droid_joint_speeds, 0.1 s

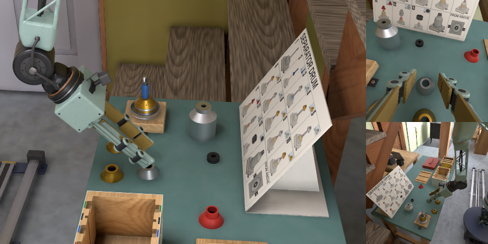R joints -30 52 141 19 -54 7, 670 262 74, 67 7 -74, 11 -99 0, 56. Torso joints 145. Camera 782 -827 971, -1 80 -60, 100 4 3

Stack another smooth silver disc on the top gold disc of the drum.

[0.04, 0.16, -0.11, -0.04, -0.05, 0.01, 0.68, 0.000]
